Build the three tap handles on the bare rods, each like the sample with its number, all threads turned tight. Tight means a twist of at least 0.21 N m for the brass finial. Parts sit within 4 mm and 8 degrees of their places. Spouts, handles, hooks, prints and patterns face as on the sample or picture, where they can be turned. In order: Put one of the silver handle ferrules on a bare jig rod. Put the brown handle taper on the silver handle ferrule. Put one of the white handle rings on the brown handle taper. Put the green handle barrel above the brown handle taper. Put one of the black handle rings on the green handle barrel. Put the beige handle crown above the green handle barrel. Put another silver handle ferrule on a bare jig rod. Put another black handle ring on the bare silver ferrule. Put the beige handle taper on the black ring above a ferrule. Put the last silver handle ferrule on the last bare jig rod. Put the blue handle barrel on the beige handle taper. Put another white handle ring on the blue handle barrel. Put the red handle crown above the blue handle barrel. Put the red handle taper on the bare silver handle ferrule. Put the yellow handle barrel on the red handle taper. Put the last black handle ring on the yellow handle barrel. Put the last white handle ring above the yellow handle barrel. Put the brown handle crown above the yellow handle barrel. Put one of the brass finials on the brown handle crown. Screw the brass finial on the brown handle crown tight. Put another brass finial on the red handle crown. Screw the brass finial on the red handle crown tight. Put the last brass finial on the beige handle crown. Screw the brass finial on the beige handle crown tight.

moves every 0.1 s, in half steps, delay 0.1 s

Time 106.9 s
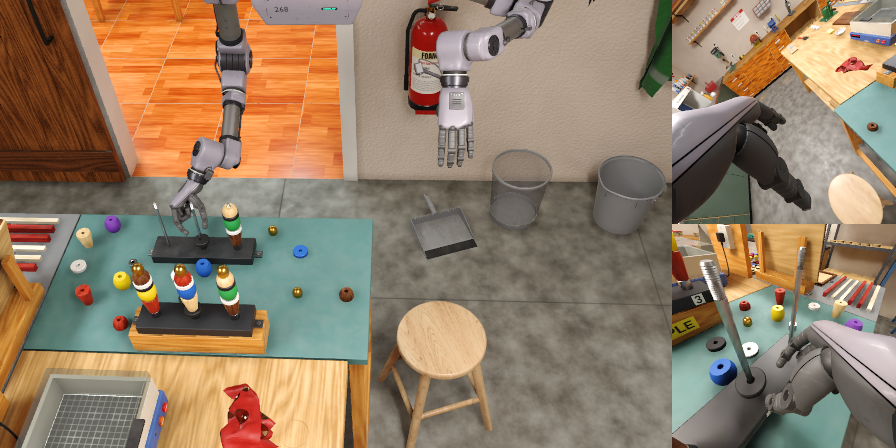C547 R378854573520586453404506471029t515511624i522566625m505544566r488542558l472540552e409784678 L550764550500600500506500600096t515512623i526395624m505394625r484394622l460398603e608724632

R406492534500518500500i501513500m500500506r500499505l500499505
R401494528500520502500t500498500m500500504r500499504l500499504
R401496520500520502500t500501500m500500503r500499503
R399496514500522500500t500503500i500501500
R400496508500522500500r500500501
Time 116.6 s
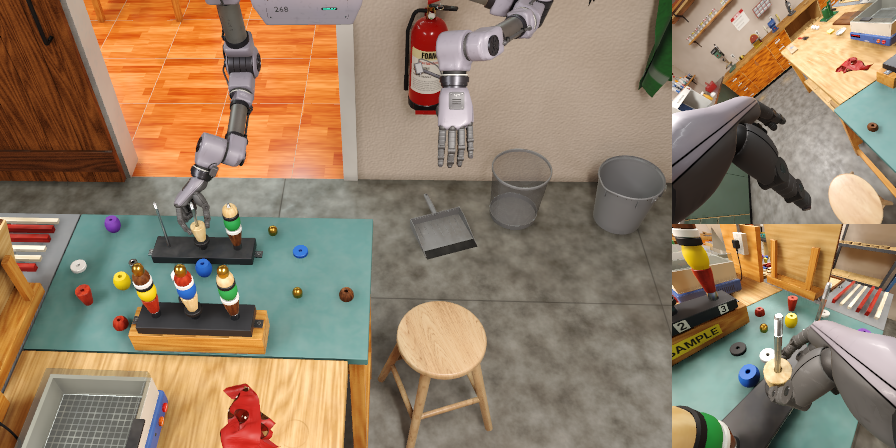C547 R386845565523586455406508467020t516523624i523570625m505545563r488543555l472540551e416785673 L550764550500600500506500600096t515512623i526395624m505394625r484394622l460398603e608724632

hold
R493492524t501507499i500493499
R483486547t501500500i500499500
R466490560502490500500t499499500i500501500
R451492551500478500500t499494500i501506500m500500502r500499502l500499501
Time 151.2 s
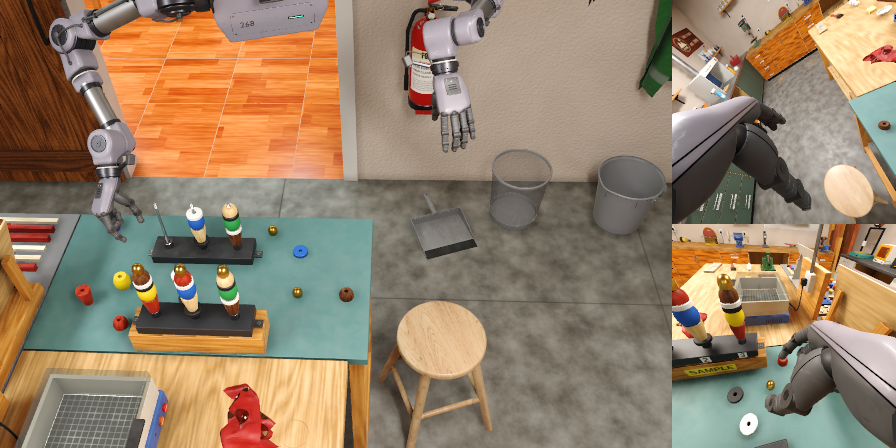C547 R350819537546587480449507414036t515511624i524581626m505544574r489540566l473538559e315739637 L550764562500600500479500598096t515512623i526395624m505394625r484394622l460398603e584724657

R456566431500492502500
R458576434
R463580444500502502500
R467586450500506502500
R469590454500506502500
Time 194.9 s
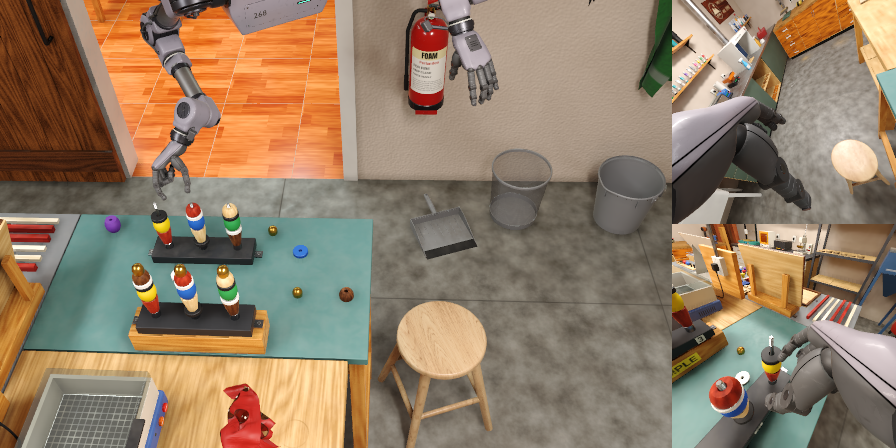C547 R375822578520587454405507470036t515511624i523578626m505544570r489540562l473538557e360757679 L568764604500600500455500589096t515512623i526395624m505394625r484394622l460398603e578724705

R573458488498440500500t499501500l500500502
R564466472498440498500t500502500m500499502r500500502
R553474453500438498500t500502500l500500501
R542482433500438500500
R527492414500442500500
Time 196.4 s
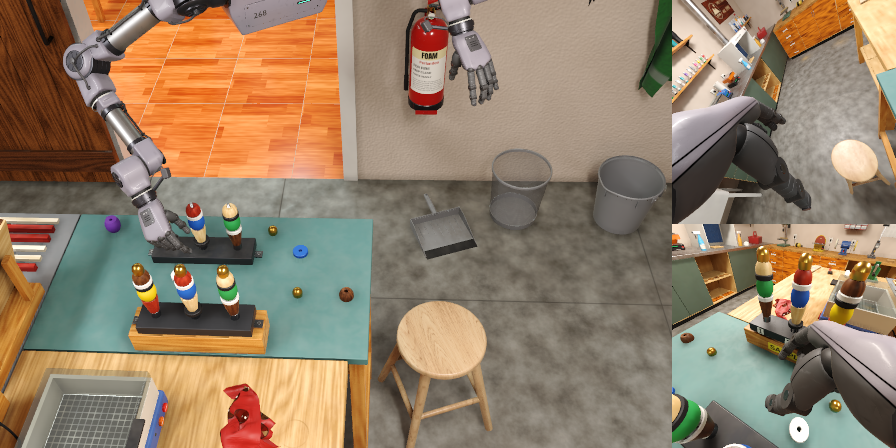C547 R385829537549586512514506401036t515511624i524581626m505543574r489540566l473538559e326746620 L568764604500600500455500589096t515512623i526395624m505394625r484394622l460398603e578724705

R464550494500474500500
R462550496500472502500
R458554499500470502500
R450566499500464500500
R446572501500462500500
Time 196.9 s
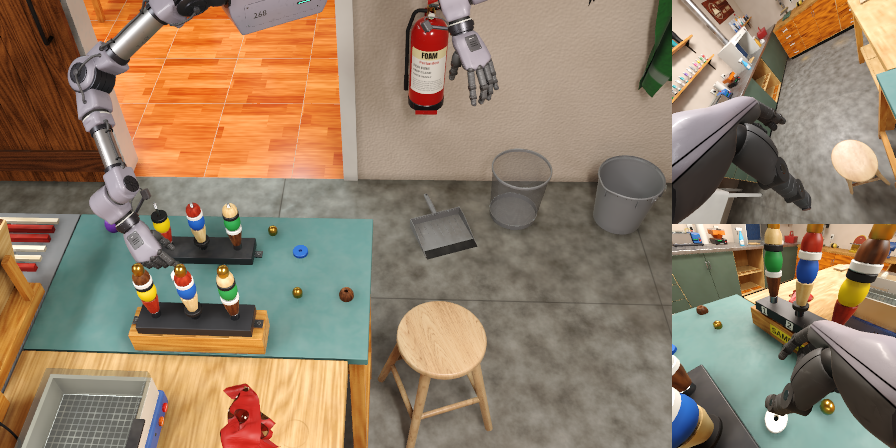C547 R374844535544586524539506408036t515511624i524581626m505543574r489540566l473538559e330750610 L568764604500600500455500589096t515512623i526395624m505394625r484394622l460398603e577724705

R452564501500464500500
R462550502500472502500
R474534504500482502500
R484520505500490502500
hold
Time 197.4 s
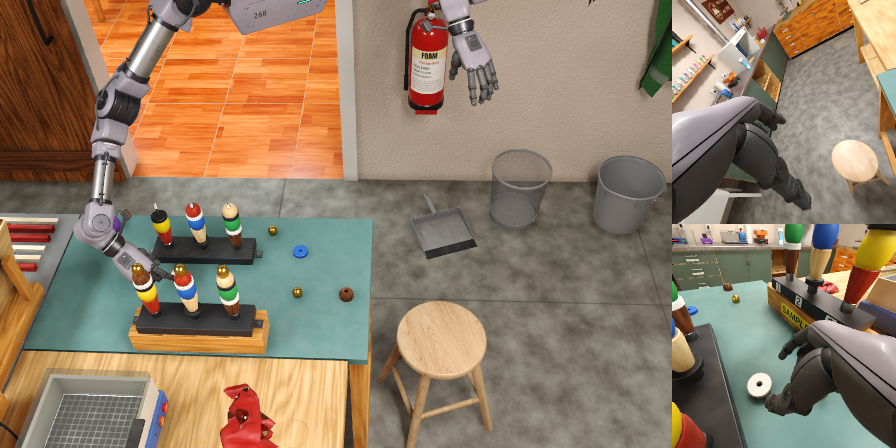C547 R364857536538586534561505421036t515511624i524581626m505543574r489540566l473538559e347763596 L568764604500600500455500589096t515512623i526395624m505394625r484394622l460398603e577724705

hold
R498502500
hold
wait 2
R513516509
R525532519
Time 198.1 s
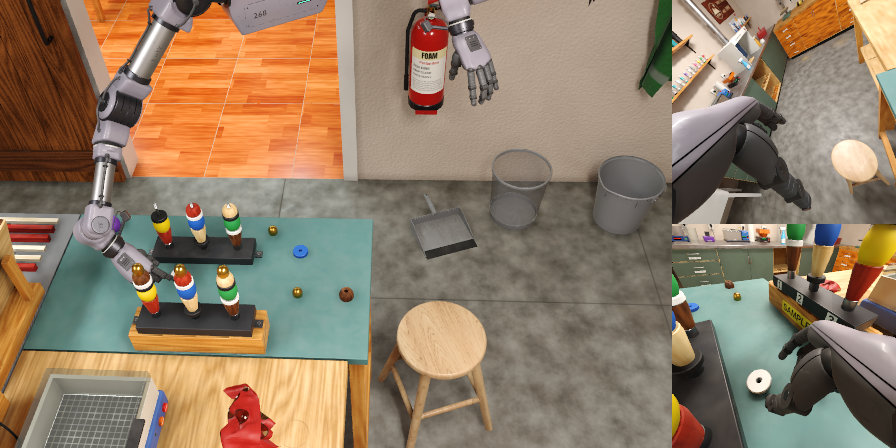C547 R363858536537586535562505422036t515511624i524581626m505543574r489540566l473538559e348763595 L568764604500600500455500589096t515512623i526395624m505394625r484394622l460398603e578724705

R531544522500498502500
R525546519
R515534511
R506524506
R502512502
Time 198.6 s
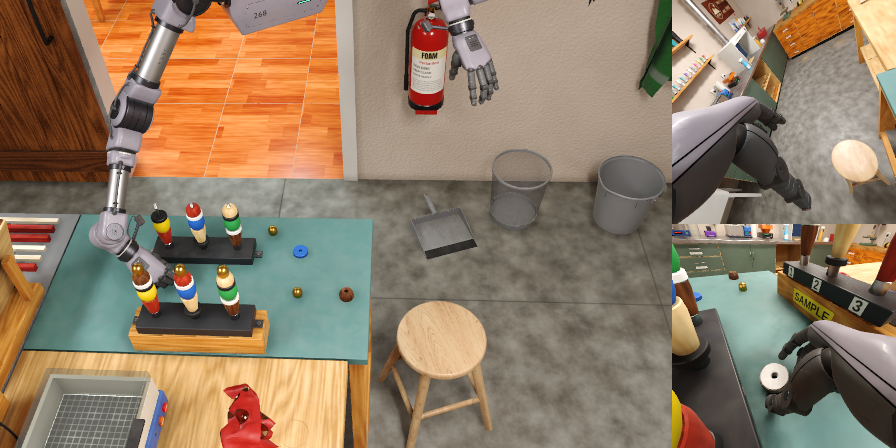C547 R370868541536587535562506422036t515511624i524581626m505543574r489540566l473538559e355768594 L568764604500600500455500589096t515512623i526395624m505394625r484394622l460398603e578724705

R502504500
hold
Ri500501500
hold
Rt499501500
hold
Rt499502500i500502500
Ri500499500
Rt500504500i500495500
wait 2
Rt499504500i499495500
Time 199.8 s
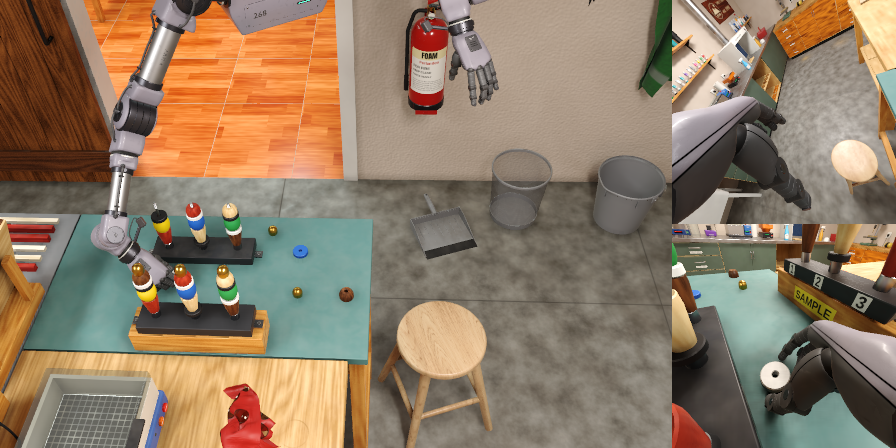C547 R370869541536587535563505422033t516512625i523578626m505543574r489540566l473538559e357769592 L568764604500600500455500589096t515512623i526395624m505394625r484394622l460398603e577724705

Rt499504500i499495500
Ri499495500
Rt499504500i499494500
Rt499504500i499493500
Rt499505500
Ri499492499
Rt499505499i499492499
Ri499492499
Ri499495499
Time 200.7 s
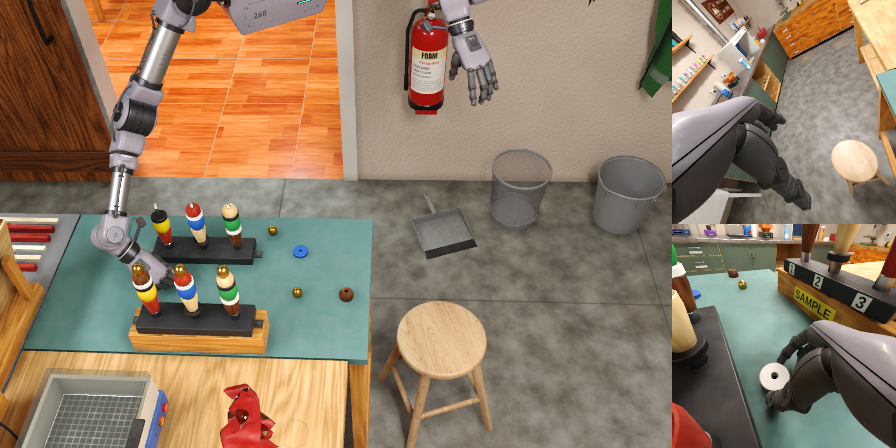C547 R370869541536587535562506422027t516515625i523570626m505543574r489540566l473538559e357769592 L568764604500600500455500589096t515512623i526395624m505394625r484394622l460398603e578724705

Rt500510499i499490498m500500498r500500498l500500498
Rt501515498i499486496m500500497r500500497
R500500504t501516498i499485496m500500497l500500497
R500478502502504500500t501517498i499485496m500500497r500500497
R500452500500510500500m500500497r500500497l500500498
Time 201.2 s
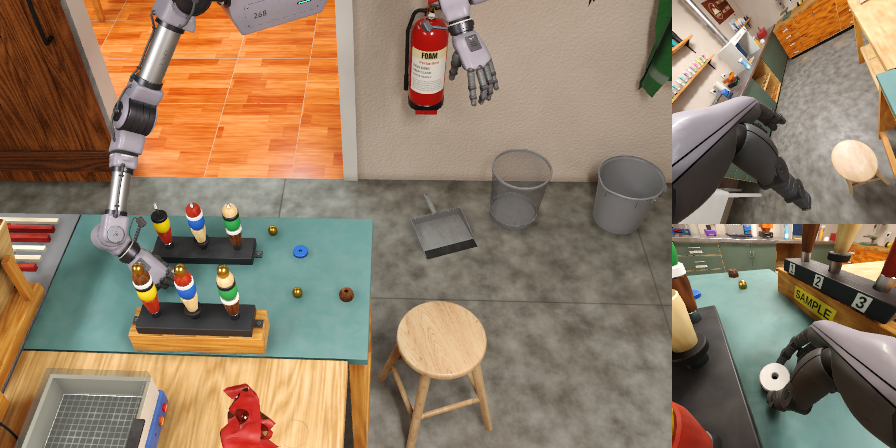C547 R370869541536587535562506422024t515516624i522568626m505543571r489540563l473538557e357769593 L568764604500600500455500589096t515512623i526395624m505394625r484394622l460398603e578724705

R502436496500530502500t502514498i499486496m500500497l500500498
R512434495500550500500t503515497i499484495m500500497r500500497l500500498
R516442497500556498500m500500497l500500498
R514454495500556498500i499485496m500500497r500501497l500501498
R514464493498548498500m500500497l500501498
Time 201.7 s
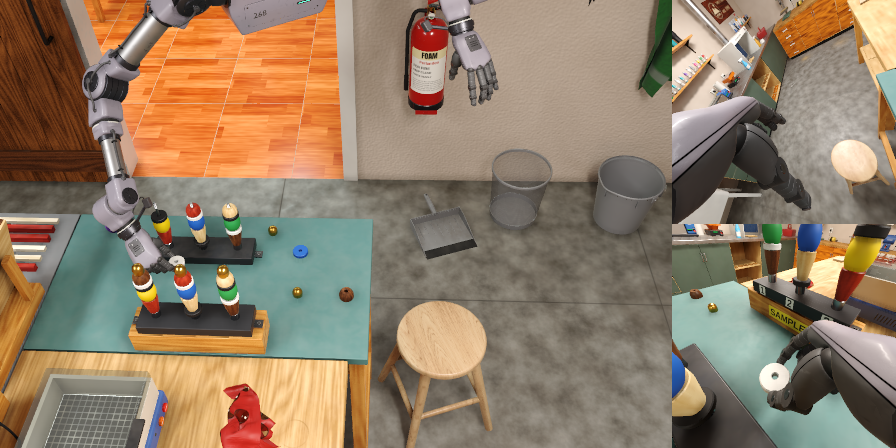C547 R372853539545587521531507405024t515516624i522568626m505543566r489540559l473538554e336758612 L568764604500600500455500589096t515512623i526395624m505394625r484394622l460398603e578724705

R514468495498542498500
R510472495498538500500m500501498r500501498l500501498
R510472495498538500500
R512472495498538500500
R512472495498538500500
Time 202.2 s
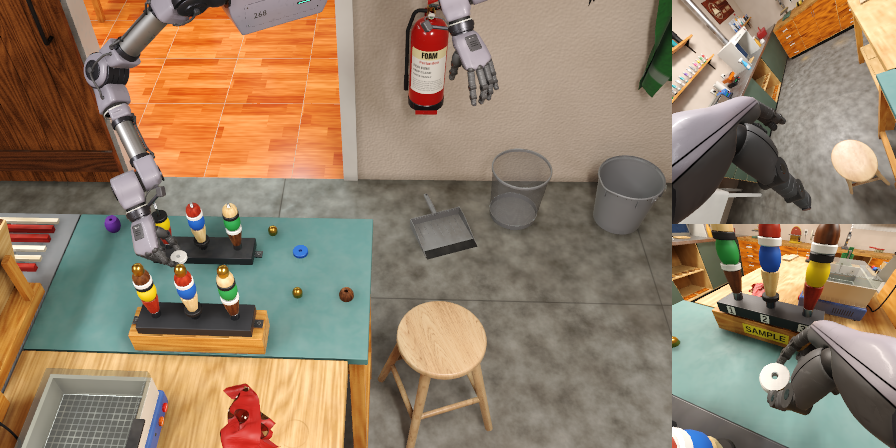C547 R375844537549587502493506400025t515517624i522569626m505544563r488542556l472539551e334757626 L568764604500600500455500589096t515512623i526395624m505394625r484394622l460398603e578724705

R510472495500542500500
R512466493500550500500
R515460491498558500500
R516454493498562500500
R514454495498562500500
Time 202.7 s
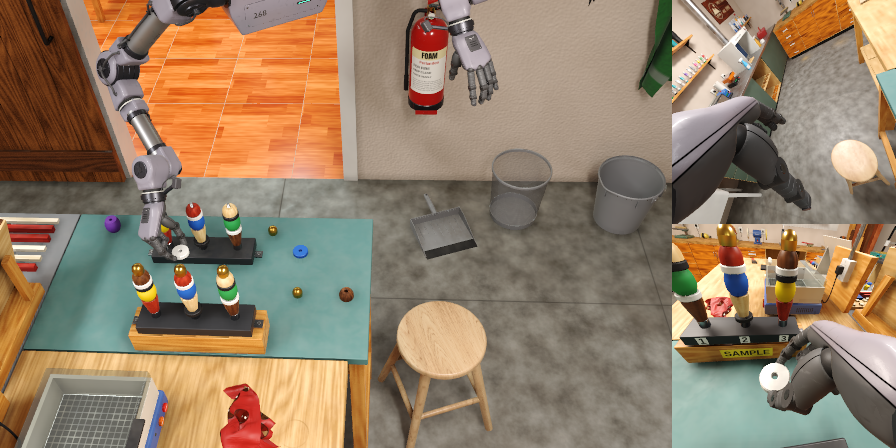C547 R379834535545587480450506414025t515517624i522569626m505544563r488542556l472539551e338761636 L568764604500600500455500589096t515512623i526395624m505394625r484394622l460398603e578724705

R512452499498562500500
R510454507500562500500
R505452518500562500500
R498452528500560500500
R483452549500558500500
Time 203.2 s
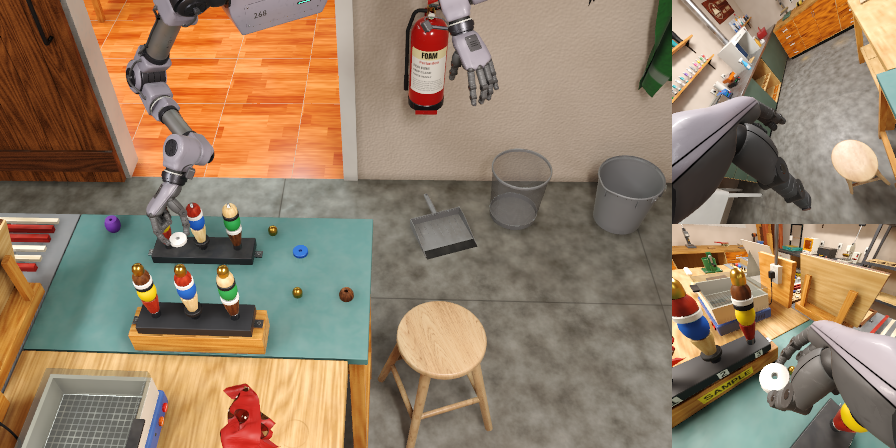C547 R380821537526586457411505456025t515517624i522569626m505544563r488542556l472539551e353772642 L568764604500600500455500589096t515512623i526395624m505394625r484394622l460398603e578724705

R472454568500554500500t504516498r500501500l500501500
R461464584502544500500
R455474591502532500500
R454488595502524500500
R459502593502518500500
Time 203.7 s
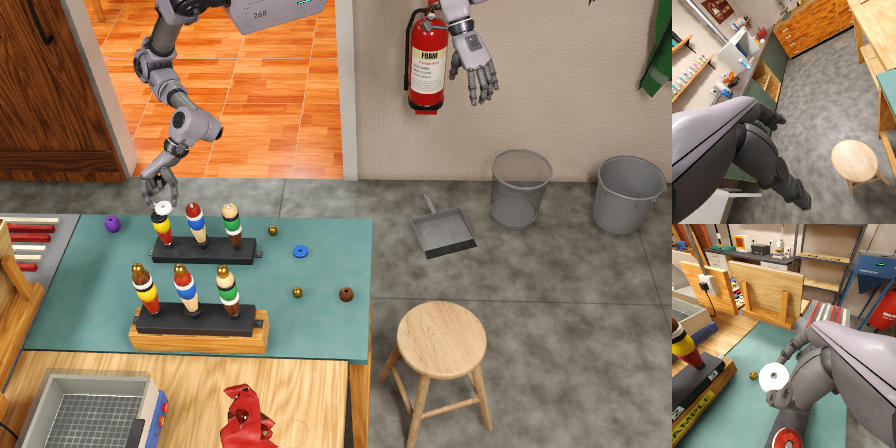C547 R370810557507586450400506495025t516517624i522569626m505544563r488543556l472540551e357771653 L568764604500600500455500589096t515512623i526395624m505394625r484394622l460398603e578724705

R469514582502510500500
R476522566500504500500t502513498i499486496
R485520543t501509499i499491498
R492516527t501507499i499492498r500500501
R497508512502500500500m500500501l500499501
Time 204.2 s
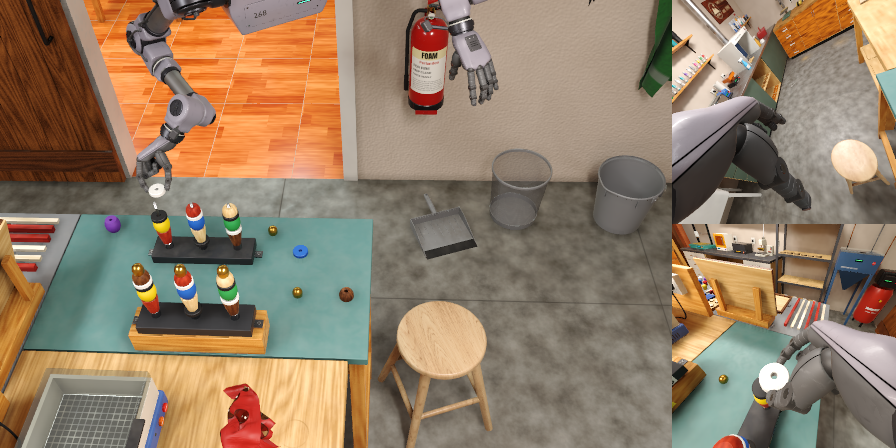C547 R363814574504586449400506502025t516516625i522569626m505544563r488543556l472540551e352758669 L568764604500600500455500589096t515512623i526395624m505394625r484394622l460398603e578724705

Rr500499502
Rm500500502
hold
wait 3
R497502488
R494502474
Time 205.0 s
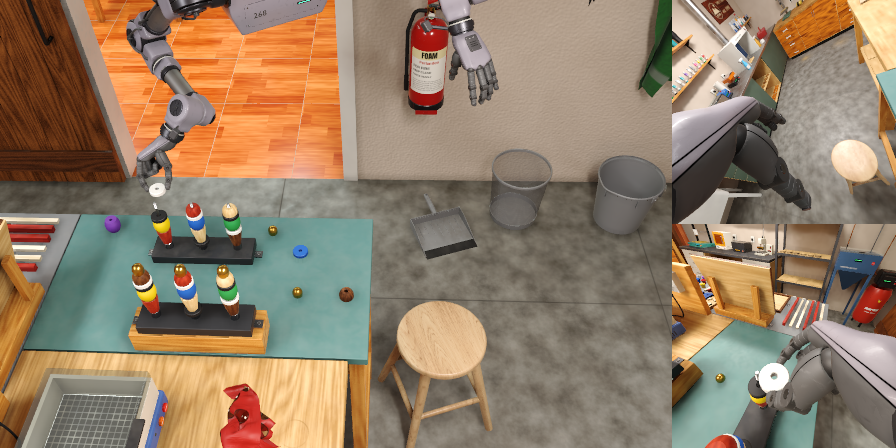C547 R362815575504587450400506502026t516516624i522569626m505544565r488542558l472539552e352757670 L568764604500600500455500589096t515512623i526395624m505394625r484394622l460398603e578724705

R492502468
R492504470498500498500
R495504476
R497504484
R500506492
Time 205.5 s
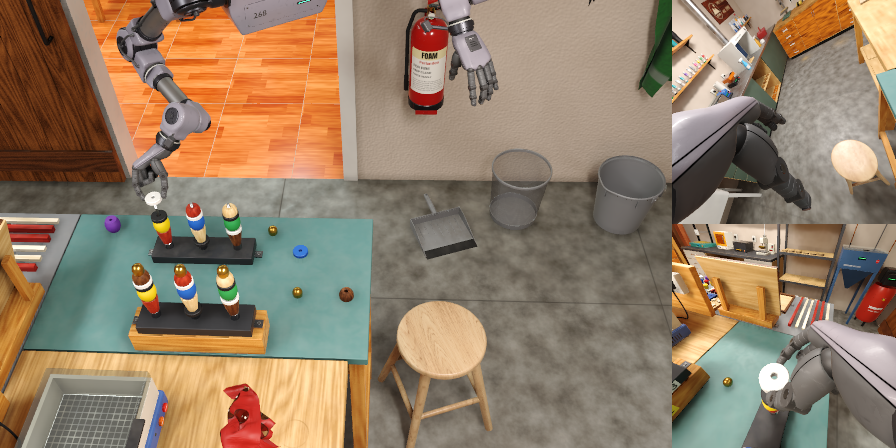C547 R361815568505586449400507502026t516516624i522569626m505544565r488542558l472539552e346759662 L568764604500600500455500589096t515512623i526395624m505394625r484394622l460398603e578724705

R500506498
R500510502
R500514500
R500524500
R500534500
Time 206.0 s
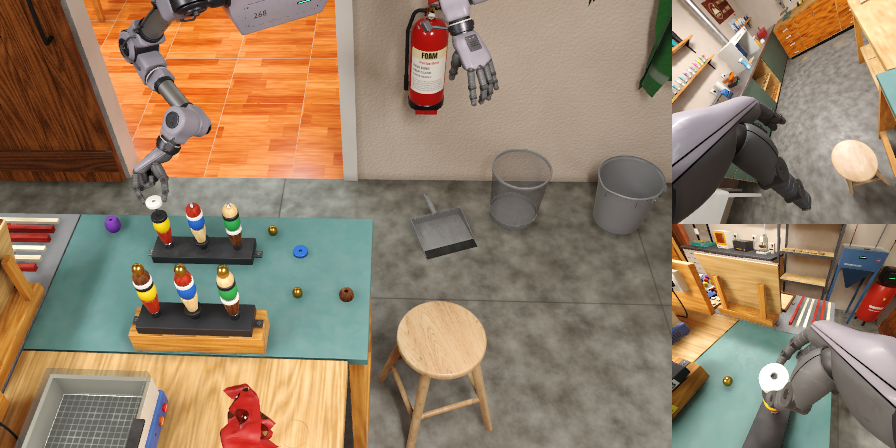C547 R361819567505586449400507502026t516516624i522569626m505544565r488542558l472539552e347760662 L568764604500600500455500589096t515512623i526395624m505394625r484394622l460398603e578724705

R500542500
R500544500
R500534500
R500520500
R500510500
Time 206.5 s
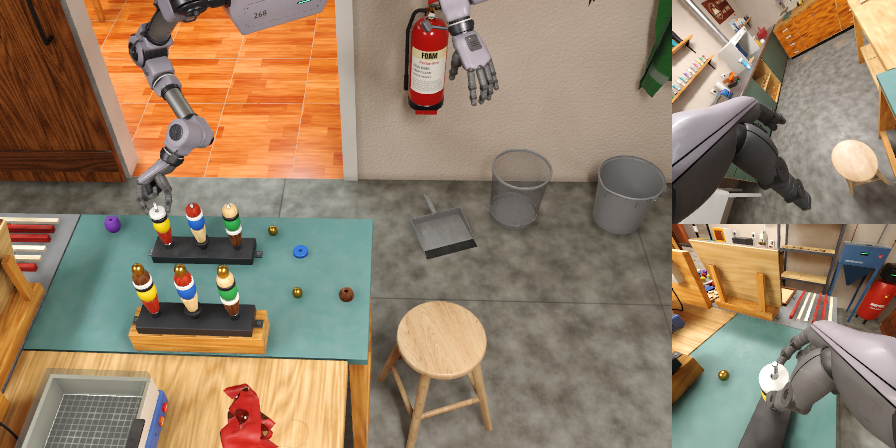C547 R361829567504586449400506502026t516516624i522569626m505544565r488542558l472539552e353764662 L568764604500600500455500589096t515512623i526395624m505394625r484394622l460398603e578724705

hold
Rt501509499l500500501
Rt501511499i499491498m500500499r500500499l500501500
R500500504t500509499i499492498
R501494522t500503500i500497500l500500499
R504488538500498500500t500499500i500501500m500500501r500500501l500499500
R515478543500492500500m500500501r500500501
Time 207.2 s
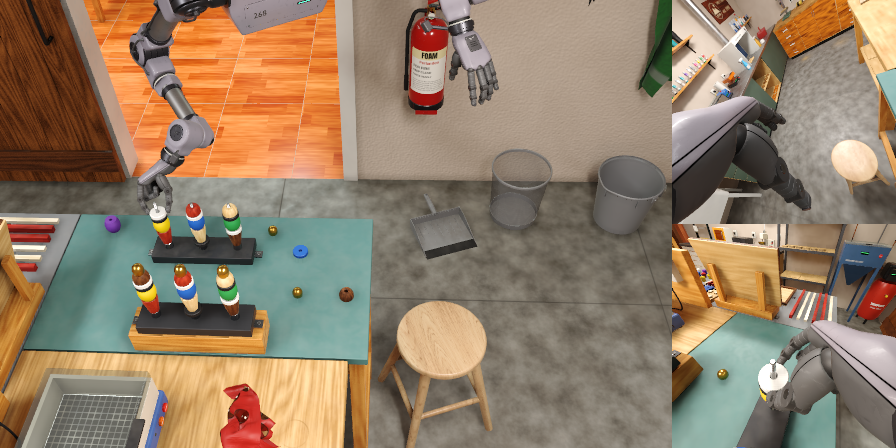C547 R361829569505586449400506502025t516516624i522569626m505544564r488542557l472540552e354764664 L568764604500600500455500589096t515512623i526395624m505394625r484394622l460398603e577724705

R528466530500484500500t500495500i501506500m500500503r500499503l500499502
R549448517500474500500t500494500i501510500m500499505r500499505l500499504
R564436502500464500500t499492500i501512500m500499507r500499505l500499505
R574434492500460500500t499495500r500499505l500499505
R575436481500458500500t499498500m500500504r500499504
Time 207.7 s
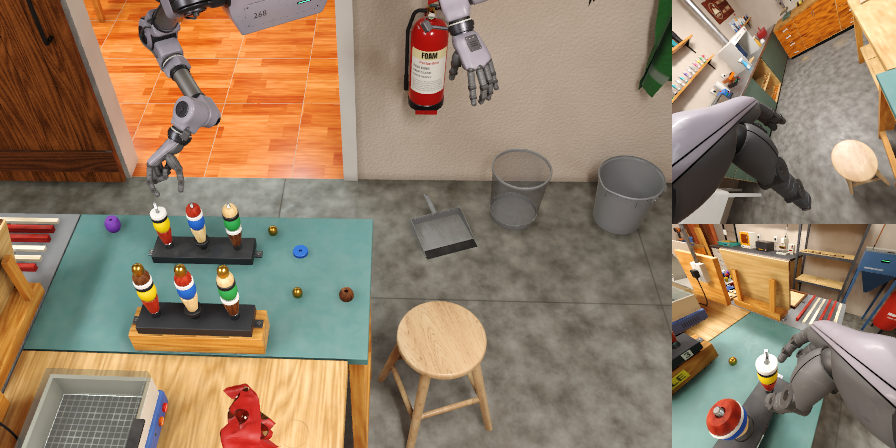C547 R371817576514586452402506483034t516511624i523577626m505543570r489541562l473538555e360758677 L568764604500600500455500589096t515512623i526395624m505394625r484394622l460398603e578724705

R578442467500456500500t500501500l500500502
R575454453498456500500t500502500m500500502
R576468437498458498500t500502500l500500501
R572480426500460500500
R563490418500464500500t500501500
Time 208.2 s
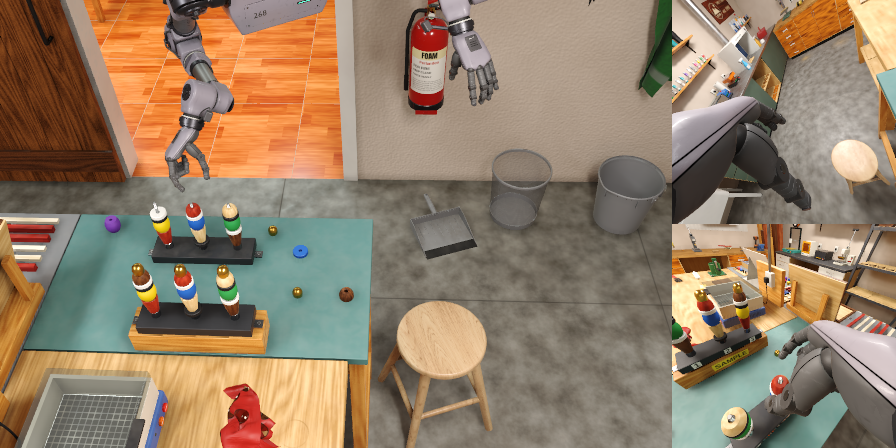C547 R393804566531586460416506446037t515510624i524582626m505543574r489540566l473538559e376767677 L568764604500600500455500589096t515512623i526395624m505394625r484394622l460398603e577724705

R561498414500466500500
R559508416500468500500
R563516418500468500500
R568528424500466500500
R570536432500466500500
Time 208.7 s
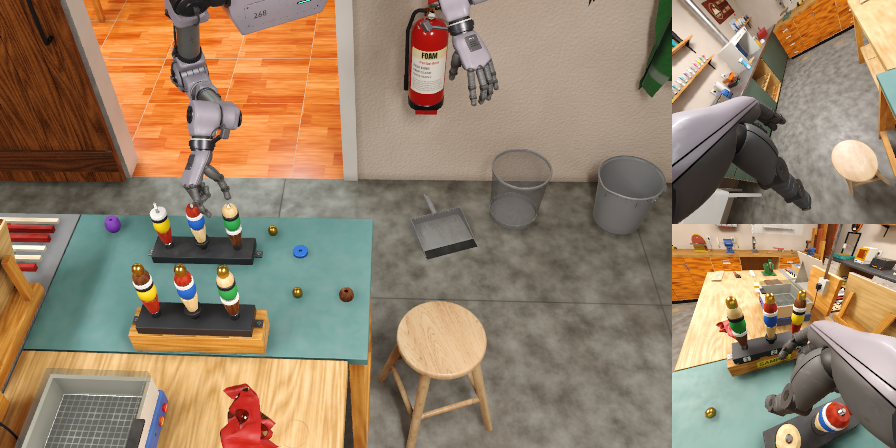C547 R411804544542586472437506422036t515511624i524582626m505543574r489540566l473538559e381782652 L568764604500600500455500589096t515512623i526395624m505394625r484394622l460398603e577724705

R573544442500466500500
R575550451500466500500
R578556461500466500500
R580562467500466498500
R579566475500466498500
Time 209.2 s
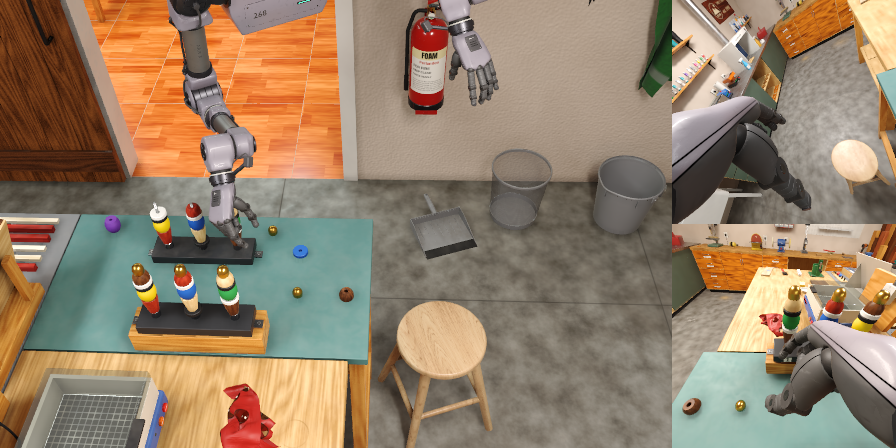C547 R432816529548587488466506406036t515511624i524582626m505543574r489540566l473538559e393787636 L568764604500600500455500589096t515512623i526395624m505394625r484394622l460398603e577724705

R579570479500468500500
R579572483500468500500
R581572485500468500500
R577570485500468500500
R579570485500468500500
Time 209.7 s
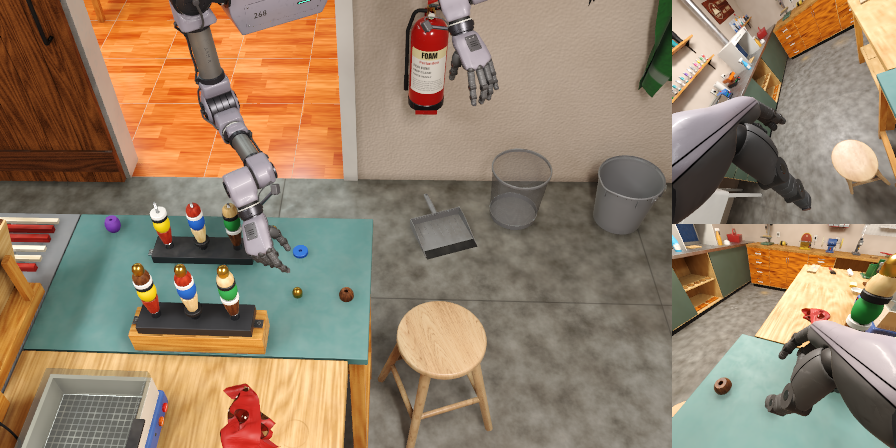C547 R453835524550587503496506400036t515511624i524582626m505543574r489540566l473538559e406788625 L568764604500600500455500589096t515512623i526395624m505394625r484394622l460398603e577724705

R577570485500470500500
R575568487500472500500
R564558490500474500500
R554548491500478500500
R538534494500486500500
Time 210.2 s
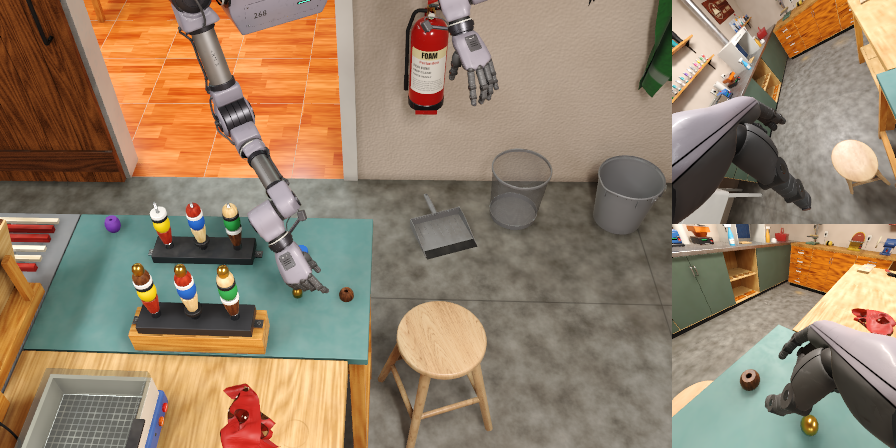C547 R474852520547587517524506403036t515511624i524582626m505543574r489540566l473538559e418784608 L568764604500600500455500589096t515512623i526395624m505394625r484394622l460398603e577724705

R522520497500492500500
R508510502500496500500
R502504500
hold
R500500500
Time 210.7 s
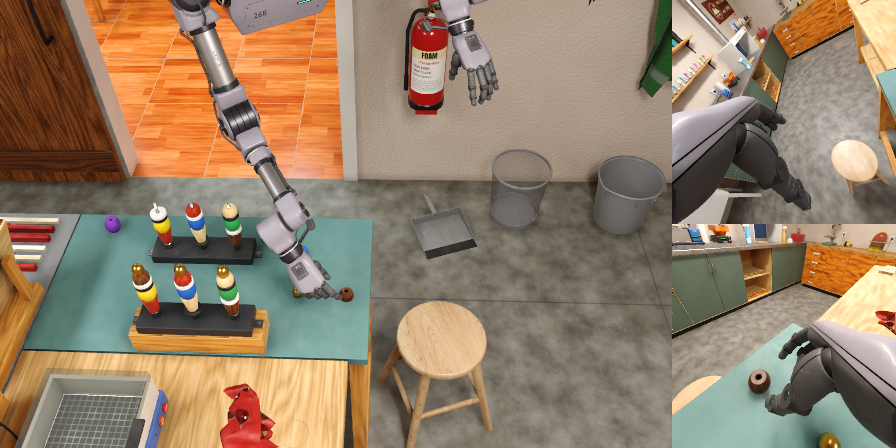C547 R479858519546586521532505405036t515511624i524582626m505543574r489540566l473538559e422781601 L568764604500600500455500589096t515512623i526395624m505394625r484394622l460398603e578724705

hold
hold
hold
R516516505i500498500
R533532510i500499500
R537540512t500505500i499494500m500500499r500500499l500500499
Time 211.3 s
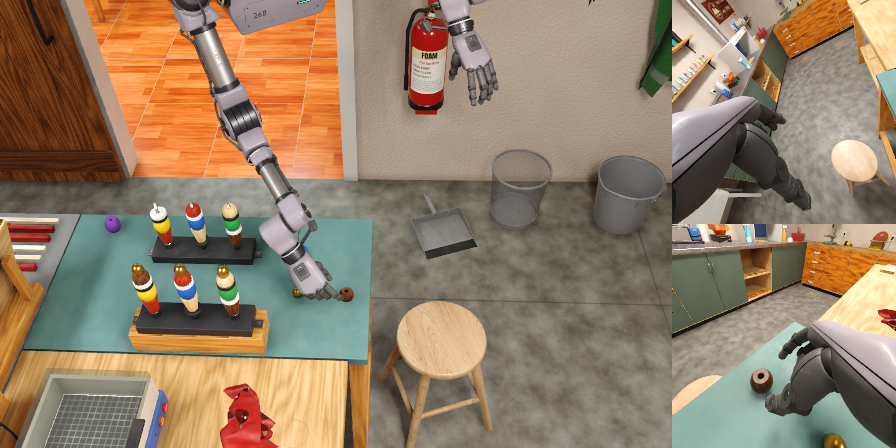C547 R482860520546586521532506405036t515511624i524581626m505543574r489540566l473538559e423781600 L568764604500600500455500589096t515512623i526395624m505394625r484394622l460398603e578724705

R529542508t500501500i500499500m500501500r500500501l500499500
R518536507i500499500m500501500
R510524503t500501500m500500501r500500501l500500501
R502512502t500501500
hold
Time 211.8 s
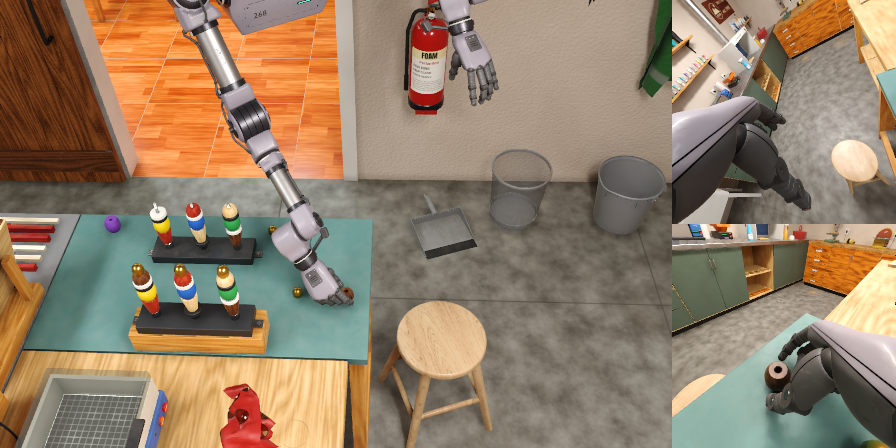C547 R488869522546586521532505405033t515513624i523579626m505544574r489540567l473537560e430775591 L568764604500600500455500589096t515512623i526395624m505394625r484394622l460398603e578724705

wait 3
Rt500503500i500496500
Rt500505500i500495500
Ri500495500
Rt500504500i500495500
Rt500504500i500495500
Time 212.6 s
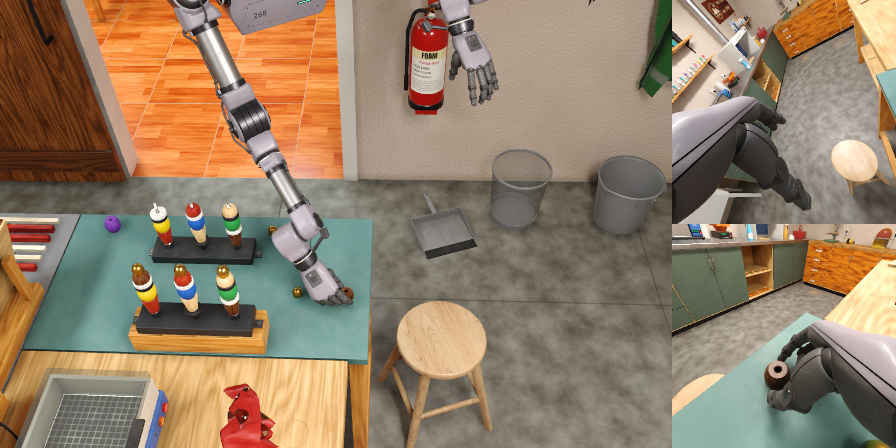C547 R487869522546586520532505405026t515518624i523574626m505544575r489540567l473538560e430774591 L568764604500600500455500589096t515512623i526395624m505394625r484394622l460398603e578724705

Rt500504500i500495500
Rt500501500i500499500
Rt500505499i500495499m500500499r500500499l500500499
Rt500510498i499490497m500500497r500500497l500500497
Rt501515497i499485496
R500488500m500500497r500500497
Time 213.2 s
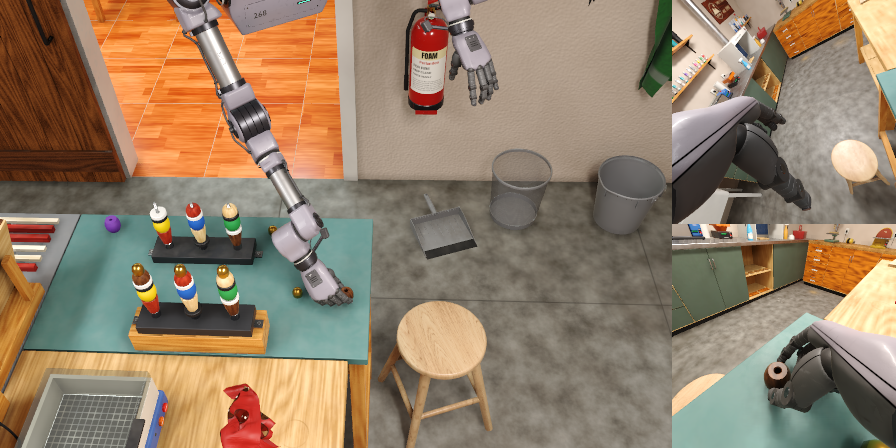C547 R487869522546586521532506405022t515520624i523570626m505544574r489540566l473538559e430774591 L568764604500600500455500589096t515512623i526395624m505394625r484394622l460398603e578724705

R498468500t502515497m500500497r500500497l500500498
R484446501502506500500m500500497r500500497l500500498
R464430502502514500500t502510498i499490498m500500497r500500497l500500498
R444424505500522500500t502511498i499489497m500500497r500500497l500500498
R432422508500526500500t502513498i499487497m500500497l500501498
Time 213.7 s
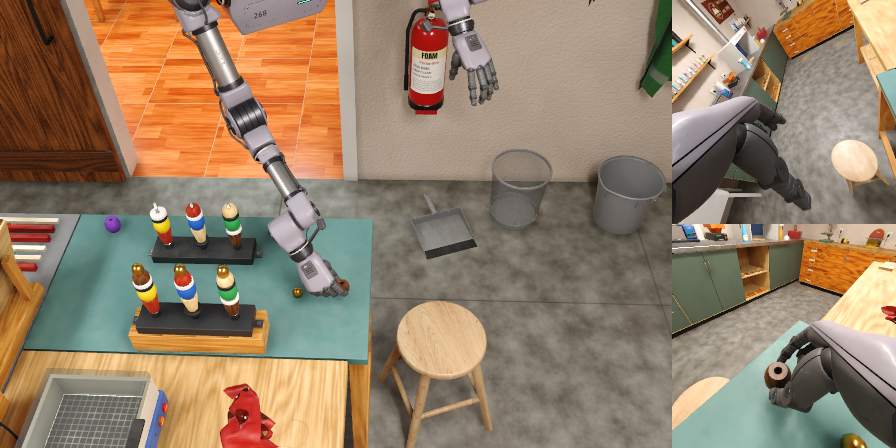C547 R484858522547586519527506404021t514521624i523570625m505544569r489540561l473538555e425781603 L568764604500600500455500589096t515512623i526395624m505394625r484394622l460398603e578724705

R428426508500528500500t503514497i499486496m500500497r500501497l500501498
R424424507500530500500m500500497l500501498
R422426509500530500500m500500497l500501498
R422428509500528500500m500501498r500501499
R422432511500530500500
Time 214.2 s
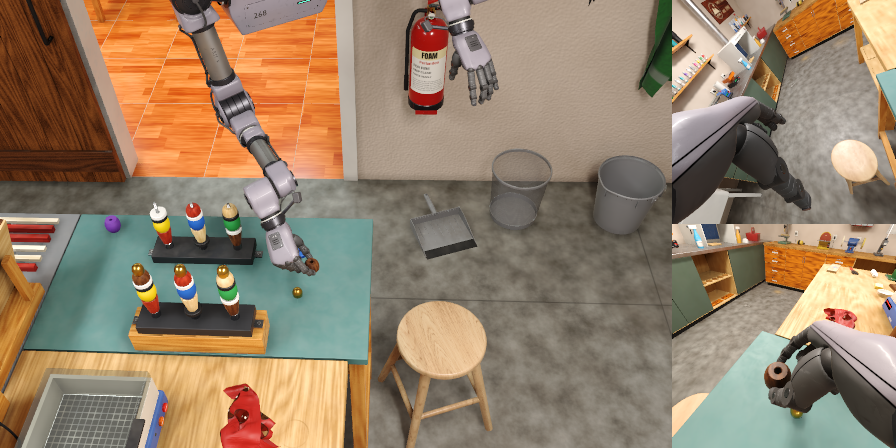C547 R464837523550587506501506400021t515521624i522569625m505544564r488541557l473539552e415786622 L568764604500600500455500589096t515512623i526395624m505394625r484394622l460398603e578724705

R419434515500532500500
R417438519500532500500m500501499r500502499l500501499
R415444521500532500500
R413450527500532500500
R412456533500534500500
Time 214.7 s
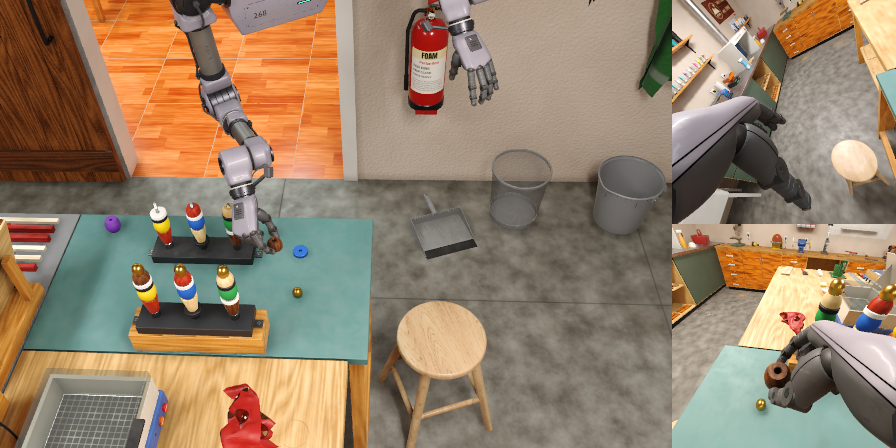C547 R441819527549587490471506404022t515521624i522569625m505545563r488543556l472540551e403787634 L568764604500600500455500589096t515512623i526395624m505394625r484394622l460398603e578724705

R408462538502534500500
R408470540502534500500
R408476544500536500500
R411482549500536500500
R411488553500538500500
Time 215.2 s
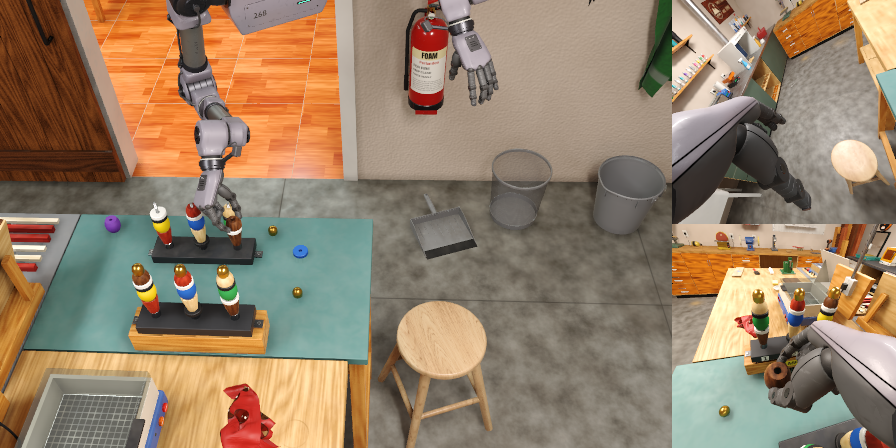C547 R416809537544587475442506419022t515521624i522569625m505546562r488543556l472540551e385784646 L568764604500600500455500589096t515512623i526395624m505394625r484394622l460398603e578724705

R411494555500538500500
R411498559500540500500
R411502561500544500500
R418506563500546500500
R420512565500546502500
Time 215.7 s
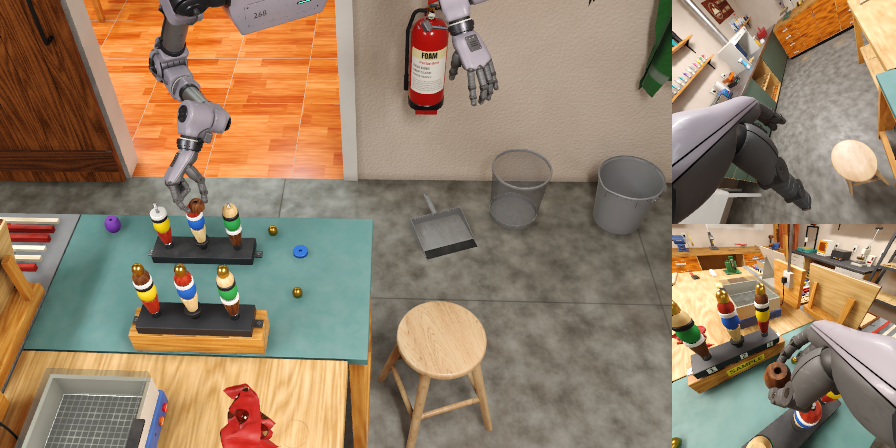C547 R392808552532586461416507446022t515521624i522569625m505546562r488543556l472540551e364773659 L568764604500600500455500589096t515512623i526395624m505394625r484394622l460398603e578724705

R420516567500546502500
R424520567500548500500
R434520562500546500500
R443518555502540500500
R458514541502528500500
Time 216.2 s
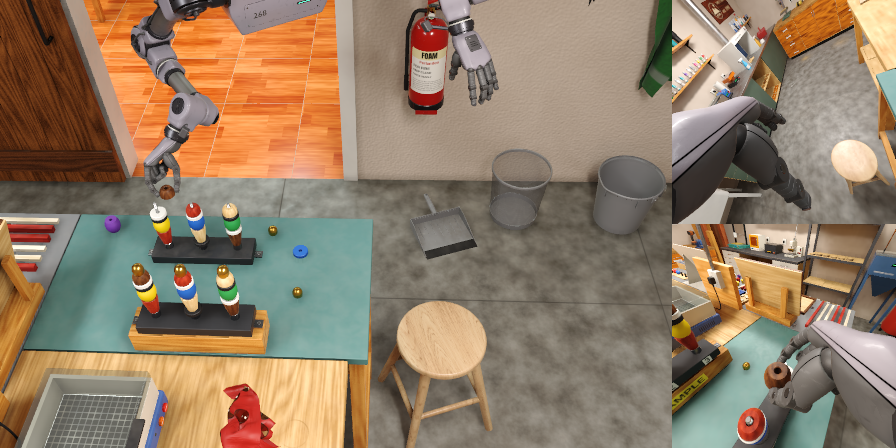C547 R370812569512586451401506486022t515521624i522569625m505546562r488543556l472540551e354760669 L568764604500600500455500589096t515512623i526395624m505394625r484394622l460398603e578724705

R471510526500520500500t502512498i499488497
R485506515500510500500t501508499i499493499
Rt501506499i499494499m500499501r500499501l500500501
Rm500499502
Rt502506499r500499502
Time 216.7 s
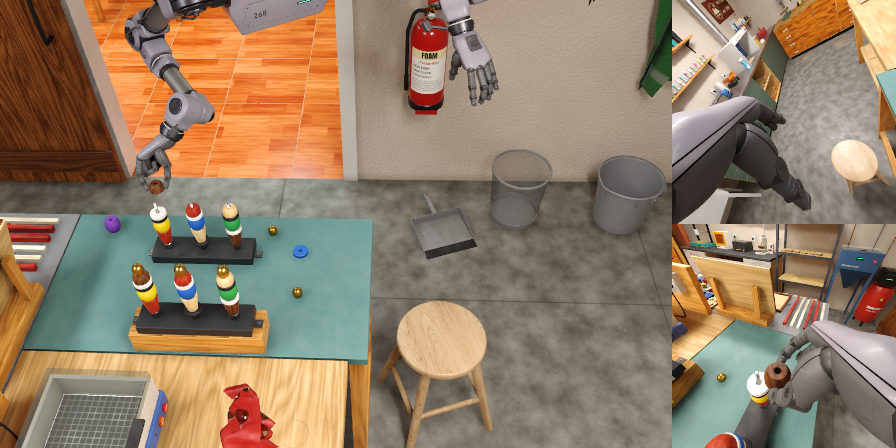C547 R362814576505586450400507502022t515520624i523570626m505545562r488543556l472540551e351756671 L568764604500600500455500589096t515512623i526395624m505394625r484394622l460398603e578724705

Rl500499501
hold
R500500500500502500500
hold
hold
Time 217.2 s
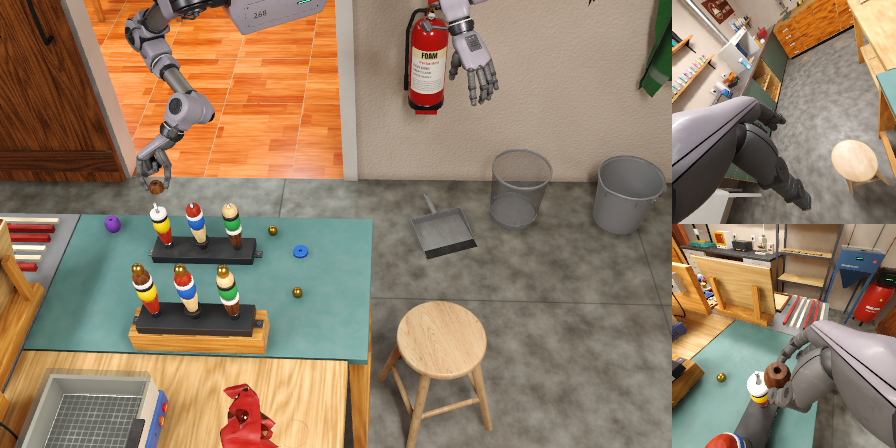C547 R363814576505586450400507502022t516520624i523570626m505545564r488542558l472539552e351756671 L568764604500600500455500589096t515512623i526395624m505394625r484394622l460398603e578724705

hold
R499500486
R496502472
R496502462
R496504464
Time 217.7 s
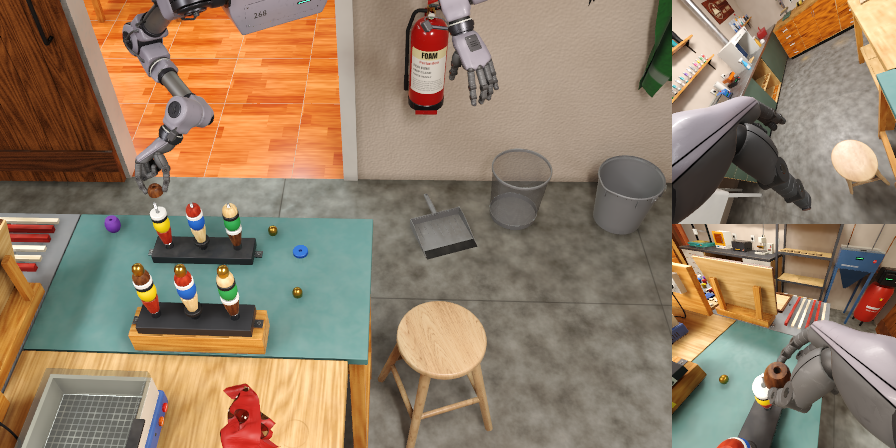C547 R362814572504586450400507502022t516520624i523570626m505545564r488542558l472539552e349758668 L568764604500600500455500589096t515512623i526395624m505394625r484394622l460398603e578724705

R498504472
R497504482
R500504492
R500506498t500507499m500500501
R500512502
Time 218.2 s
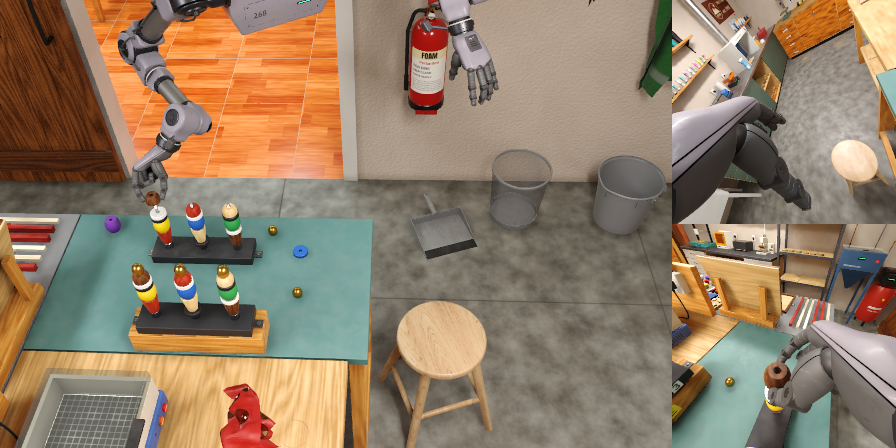C547 R362815566504586450400507502022t516520624i523570626m505545564r488542558l472539552e347760660 L568764604500600500455500589096t515512623i526395624m505394625r484394622l460398603e578724705

R500514500
R500520500
R500526500
R500532500
R500532500
